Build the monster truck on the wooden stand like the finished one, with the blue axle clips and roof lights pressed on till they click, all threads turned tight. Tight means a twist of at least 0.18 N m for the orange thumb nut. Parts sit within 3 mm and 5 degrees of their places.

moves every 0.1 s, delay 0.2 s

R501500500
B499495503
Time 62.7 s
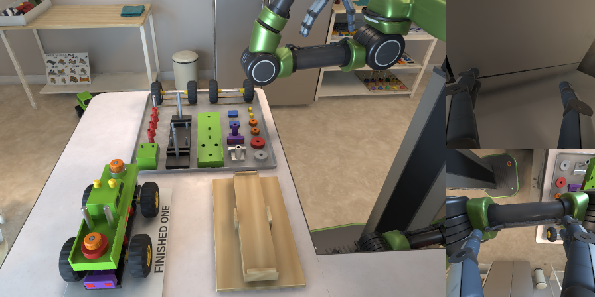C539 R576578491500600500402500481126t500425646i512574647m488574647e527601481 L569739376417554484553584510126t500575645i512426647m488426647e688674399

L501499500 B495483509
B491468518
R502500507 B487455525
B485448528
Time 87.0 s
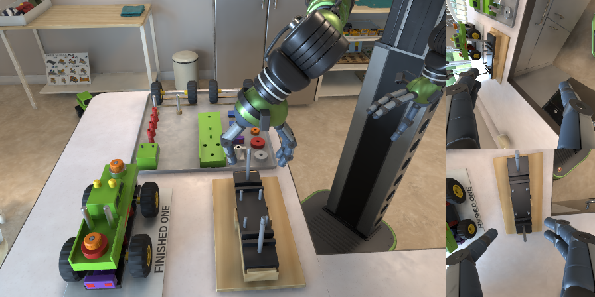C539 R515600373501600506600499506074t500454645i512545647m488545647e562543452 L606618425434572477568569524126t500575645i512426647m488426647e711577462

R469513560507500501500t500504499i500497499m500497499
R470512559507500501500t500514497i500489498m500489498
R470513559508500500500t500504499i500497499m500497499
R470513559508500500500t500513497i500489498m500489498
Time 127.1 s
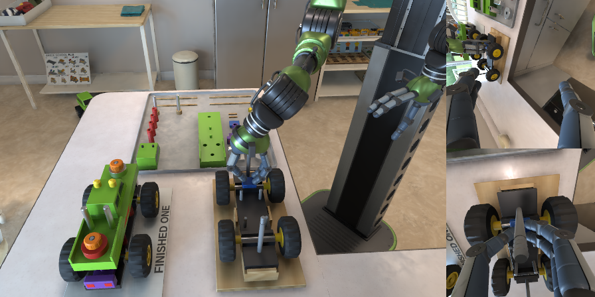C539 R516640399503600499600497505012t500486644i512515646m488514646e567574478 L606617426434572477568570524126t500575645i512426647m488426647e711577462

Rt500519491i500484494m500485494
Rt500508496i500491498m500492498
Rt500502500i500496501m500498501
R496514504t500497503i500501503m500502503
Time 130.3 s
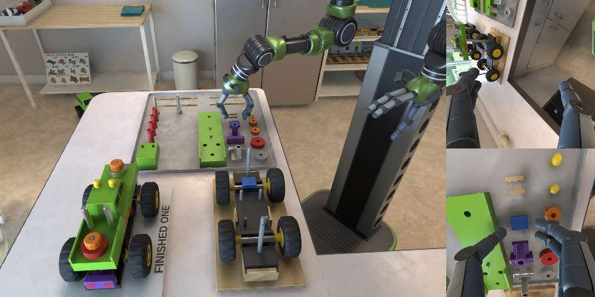C539 R510650488501600500600499505046t500468646i512531647m488531647e599593536 L605617426434572477568569524126t500575645i512426647m488426647e711577462

hold
hold
hold
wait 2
R500500499
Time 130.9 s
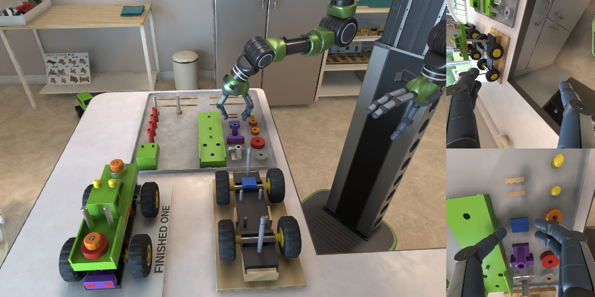C539 R509651488501600500600499505046t500468646i512531647m488531647e599593536 L605617426434572477568569524126t500575645i512426647m488426647e711577462

hold
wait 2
R500507500500500501500
R499514499500499501500
R500519499
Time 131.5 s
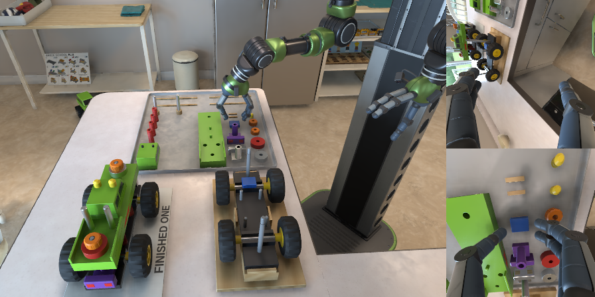C539 R509651488501600500600499505046t500468646i512531647m488531647e599593536 L605618426434572477568569524126t500575645i512426647m488426647e711577462

R500517499
R500511499
R500505500
hold
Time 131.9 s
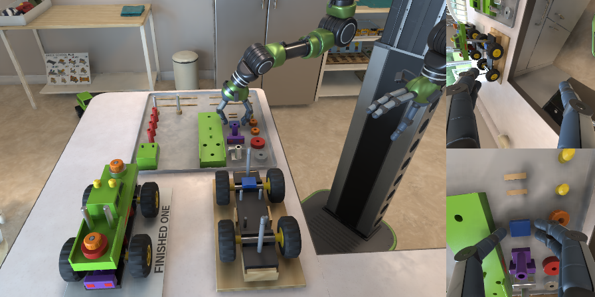C539 R509657488500600500600500506046t500468646i512531647m488531647e598593536 L605618426434572477568569524126t500575645i512426647m488426647e711577462

Rt500504500i500496500m500496500
Rt500505500i500495500m500495500
Rt500505500i500495500m500495500
Rt500505500i500495500m500495500
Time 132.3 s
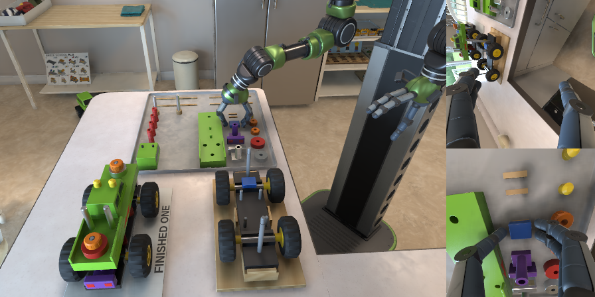C539 R509658488500600500600500506042t500470646i512529647m488529647e598593535 L605618426434572477568569524126t500575645i512426647m488426647e711577462

R500500500t500505500i500495500m500495500
Rt500501500i500495500m500495500
Rt500503499i500498499m500498499
Rt500508497i500495498m500495498
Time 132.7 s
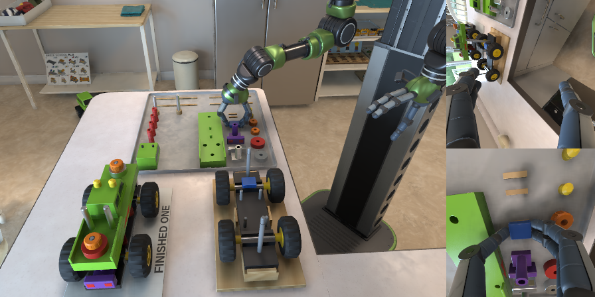C539 R509658488500600500600500506033t500474646i512525647m488525647e598593535 L605618426434572477568569524126t500575645i512426647m488426647e711577462

Rt500514495i500492497m500492497
Rt500514496i500491498m500491498
hold
Ri500490497m500490497
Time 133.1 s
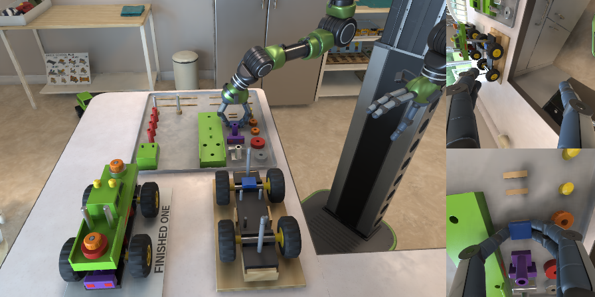C539 R509658487500600500600500506031t500476645i512524646m488524646e598593535 L605618426434572477568569524126t500575645i512426647m488426647e711577462

Rt500511497
hold
hold
hold
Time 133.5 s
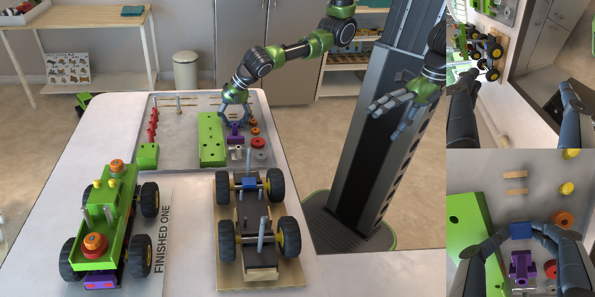C539 R509658487500600500600500506031t500476645i512524646m488524646e598593535 L605618426434572477568569524126t500575645i512426647m488426647e711577462

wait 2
R500487500
R500473499500501499500
R501457494
R501449487
R502449473
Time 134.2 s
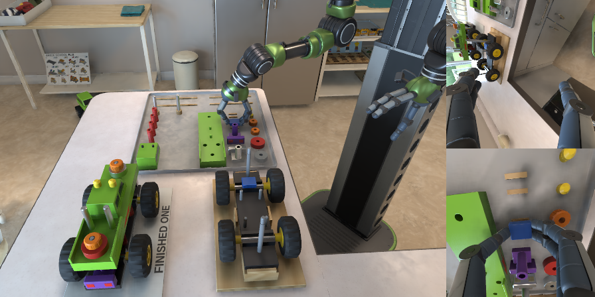C539 R509654487500600500600500506031t500476645i512524646m488524646e598593535 L605618426434572477568569524126t500575645i512426647m488426647e711577462

R503456461
R505466449
R505475444
R505480440
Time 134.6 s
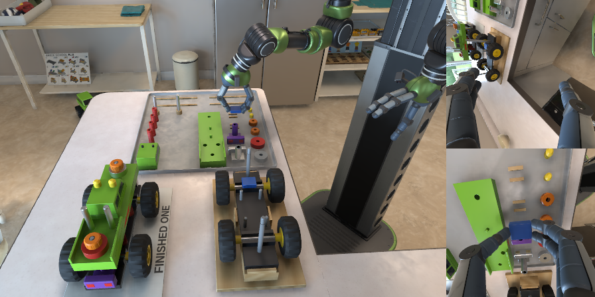C539 R510636477501600500600499505031t500476645i512524646m488524646e591593531 L606617426434572477568569524126t500575645i512426647m488426647e711577462

R505482440
R506482440
R506481440
R506481440500499500500
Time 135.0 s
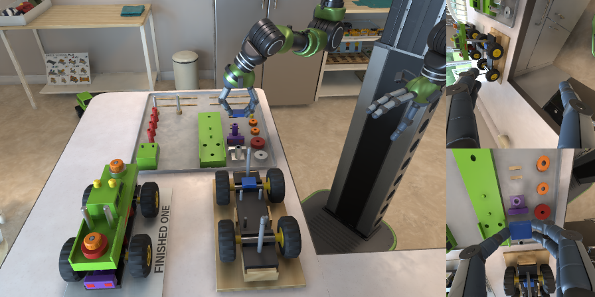C539 R511629459501600501600499505031t500476645i512524646m488524646e584593523 L605618426435572477568569524126t500575645i512426647m488426647e711577462

R505481440
R505482441
R505481441
R506481441
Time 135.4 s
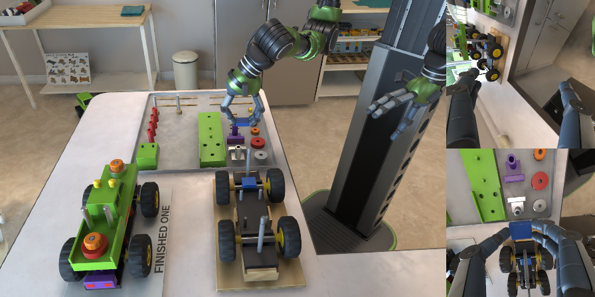C539 R513623437501600501600499506031t500476645i512524646m488524646e576590508 L605618426435572477568569524126t500575645i512426647m488426647e711577462

R506481441
R506481441
R505483444
R504493455
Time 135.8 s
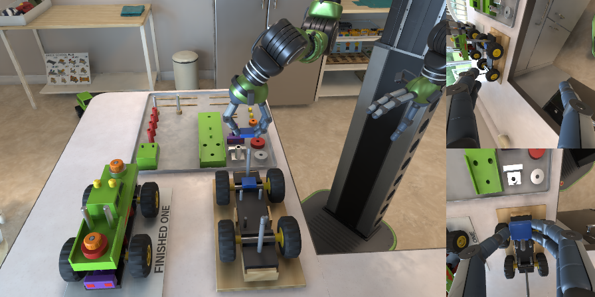C539 R515617416501600501600499506031t500476645i512524646m488524646e570582491 L605618426435572477568569524126t500575645i512426647m488426647e711577462

R503503470
R502506485
hold
hold
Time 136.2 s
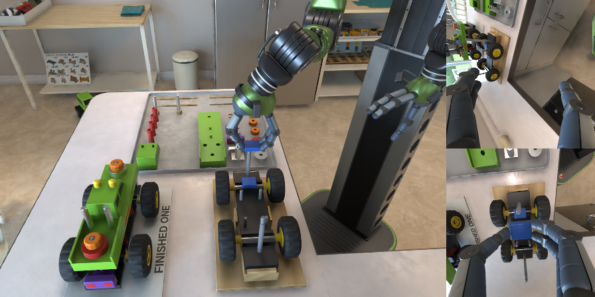C539 R516614399501600502600499506031t500476645i512524646m488524646e567574477 L605618425434572477568569524126t500575645i512426647m488426647e711577462

R500500502
hold
B501501500
B505507500
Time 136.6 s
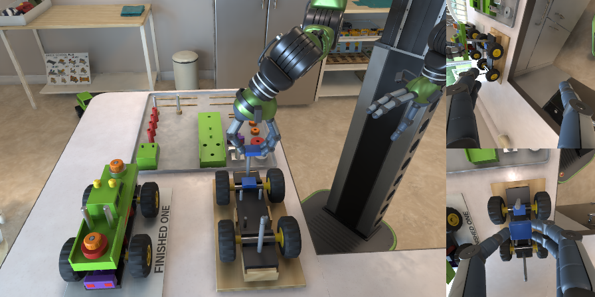C539 R517615397501600501600499506031t500476645i512524646m488524646e567573476 L606618426434572477568569524126t500575645i512426647m488426647e711577462

B514518500
R501500499 B523531500
B531540500
B534545500
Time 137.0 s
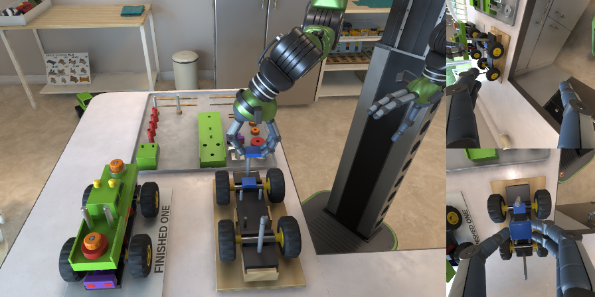C539 R517614393501600500600499506031t500476645i512524646m488524646e568573468 L606617422435572476568570523126t500575645i512426647m488426647e711577453

B534545500
B529540500
B522529499
B513516500
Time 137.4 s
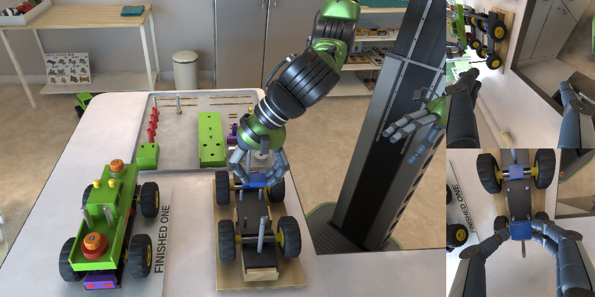C539 R518615370501600501600499506031t500476645i512524646m488524646e568573449 L607618398435572477568569524126t500575645i512426647m488426647e712577435

hold
hold
R500498504499500500500
hold
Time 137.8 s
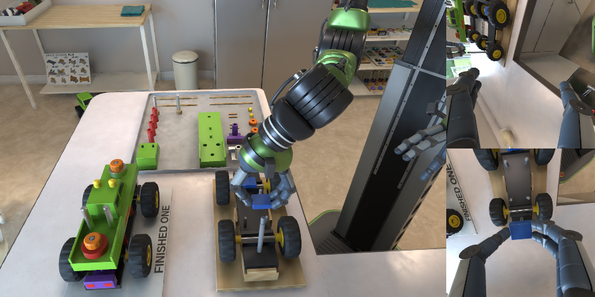C539 R518615359501600501600499506031t500476645i512524646m488524646e569574440 L607618387434572477568569524126t500575645i512426647m488426647e713576423

hold
hold
hold
hold
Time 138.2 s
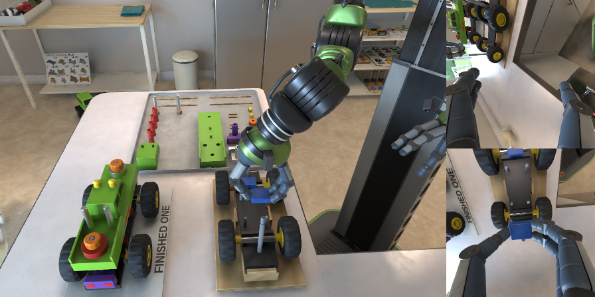C539 R518615361501600500600499506031t500476645i512524646m488524646e569573440 L607617389435572477568569524126t500575645i512426647m488426647e712577425

hold
hold
hold
hold
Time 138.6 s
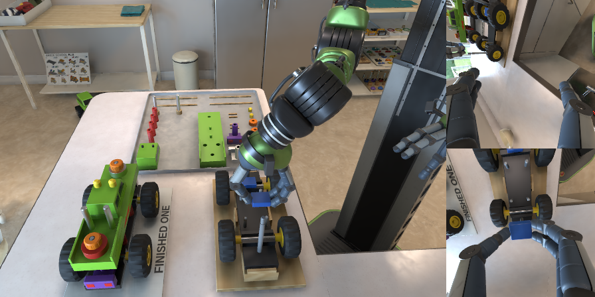C539 R518615360501600501600499506031t500476645i512524646m488524646e569573439 L607618388434572477568569524126t500575645i512426647m488426647e713577425

R501513500
R501528500
R502546501
R502554501
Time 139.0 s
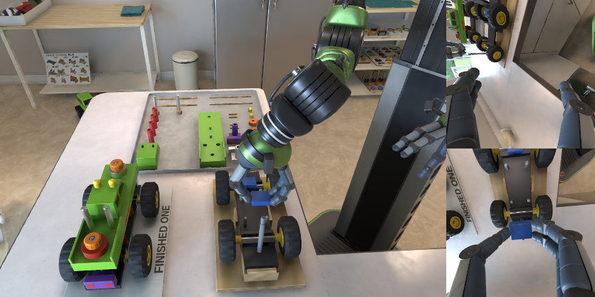C539 R518616360501600500600499506031t500476645i512524646m488524646e569573440 L607618389434572477568569524126t500575645i512426647m488426647e712577425

R503552501499499501500
R502542501
R502525501
R501511501
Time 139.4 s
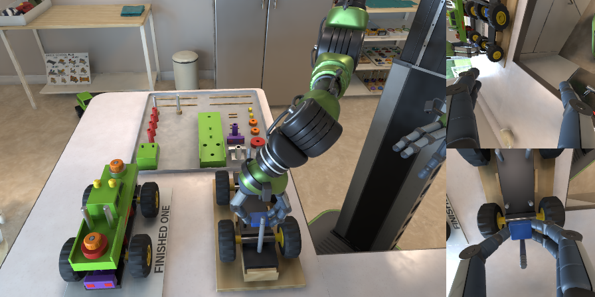C539 R519635360500600501600500507031t500476645i512524646m488524646e570574440 L607618389434572477568569524126t500575645i512426647m488426647e712577425

hold
hold
hold
hold
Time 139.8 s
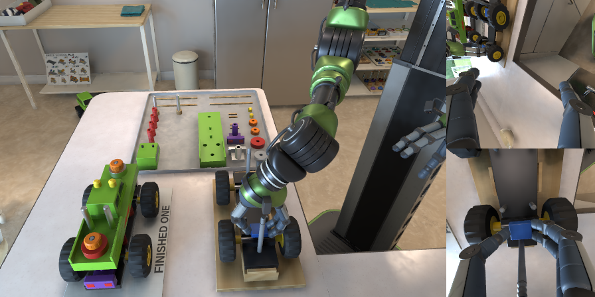C539 R519640360500600500600500507031t500476645i512524646m488524646e570574440 L607618388434572477568569524126t500575645i512426647m488426647e712577425

hold
hold
hold
R500498502
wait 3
R500501500501500499500
R499502499501501498500
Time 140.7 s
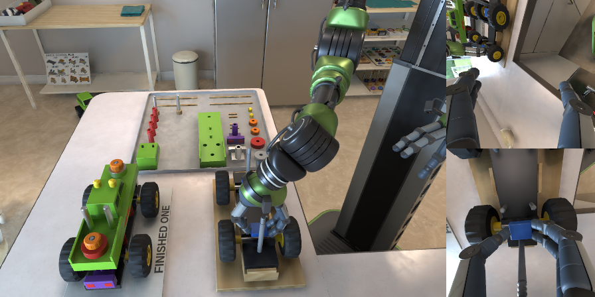C539 R519640360500600500600500507031t500476645i512524646m488524646e570574441 L607618388434572477568569524126t500575645i512426647m488426647e712577425

R499503499
R499503500
R500505501
R500506501500500500500
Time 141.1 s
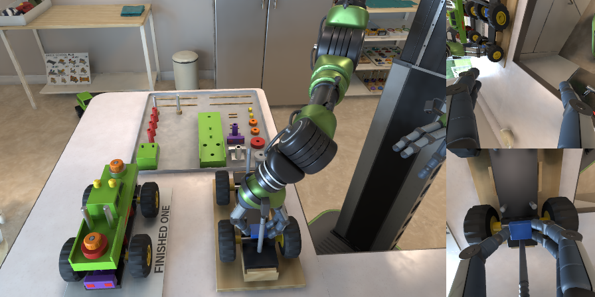C539 R519640359502600501600498506031t500476645i512524646m488524646e569573439 L607618388434572477568569524126t500575645i512426647m488426647e712577425

R501505502
hold
hold
R500500501
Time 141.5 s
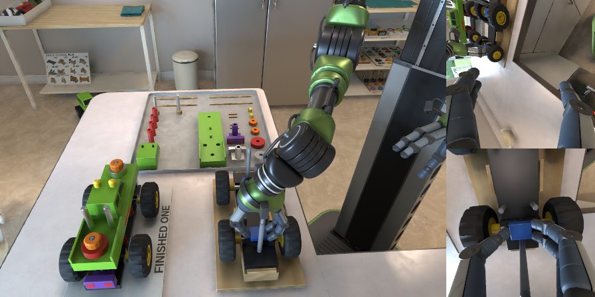C539 R519643359502600501600498506031t500476645i512524646m488524646e569572438 L607618388434572477568569524126t500575645i512426647m488426647e712577425

hold
hold
hold
Rt500505499i500495499m500495499
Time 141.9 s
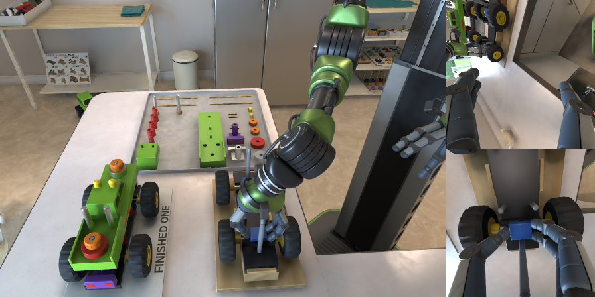C539 R519643359502600501600498506031t500476645i512524646m488524646e568572438 L607618388434572477568569524126t500575645i512426647m488426647e712577425

R500499501t500499500i500499500m500499500
Rt500499500i500502500m500502500
Rt500498500i500503500m500503500
hold
R500498502
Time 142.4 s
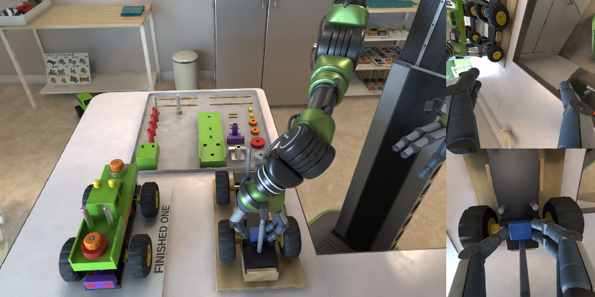C539 R519643359502600501600498506034t500474645i512525646m488525646e568572438 L607618388434572477568569524126t500575645i512426647m488426647e712577425

R501494502m500501500
R501490502500500499500t500499500
R501487501t500498500
R500487502499500497500i500501500
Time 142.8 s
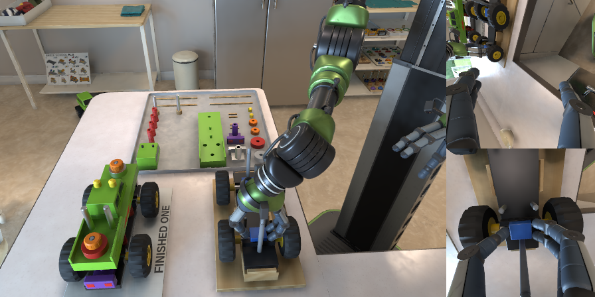C539 R518642359502600501600498506037t500473645i512527646m488527646e569572439 L607618388434572477568569524126t500575645i512426647m488426647e712577425

R500490502m500501500
Rt500504500i500496500m500497500
R500499501t500512500i500488500m500489500
hold
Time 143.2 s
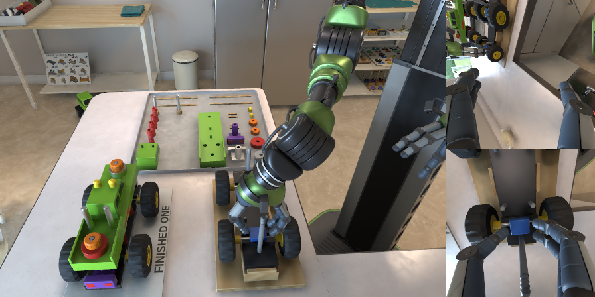C539 R519638360504600501600496506039t500471645i512528646m488527646e568573439 L607618388434572477568569524126t500575645i512426647m488426647e712577425

Rt500504500i500497500m500496500
Rt500504499i500497499m500497499
Rt500503500i500497500m500497500
Rt500503499i500498500m500498500
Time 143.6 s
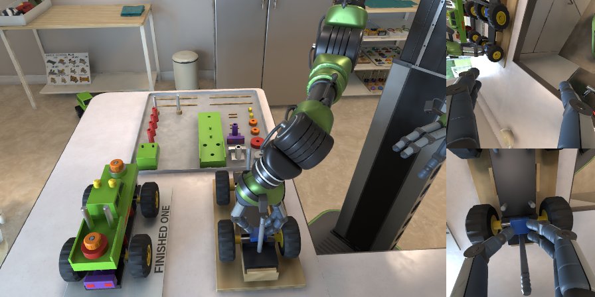C539 R519638359505600501600495506020t500481645i512518647m488519646e568573439 L607618388434572477568569524126t500575645i512426647m488426647e712577425

Rt500507498i500495499m500495499
Rt500500501i500499500m500501500
Rt500503499i500497499m500498499
Rt500498501i500500501m500499501
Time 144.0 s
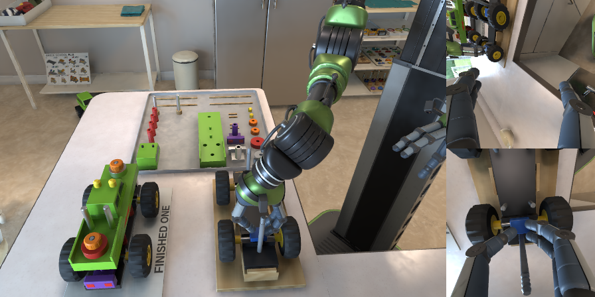C539 R519638359505600501600495506011t500487644i512515646m488515646e568573439 L607618388434572477568569524126t500575645i512426647m488426647e712577425

Rt500502499i500498500m500498500
R501500502t500507497i500495498m500495498
R501503502t500498501i500501500m500500501
R501506502i500502501m500501501
R501508502
R501509502
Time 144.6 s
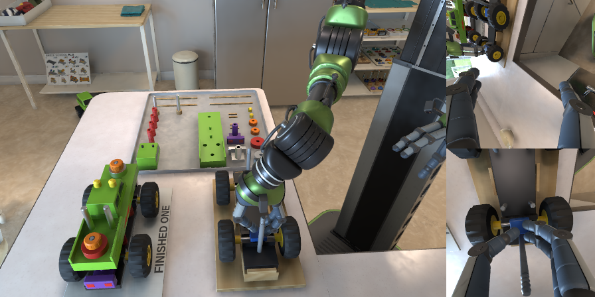C539 R519638360505600501600495506005t500490643i512511645m488512645e568573439 L607618388434572477568569524126t500575645i512426647m488426647e712577425

R501512503500501500500
R502515503
R502518504t500496502
R502520504m500501501
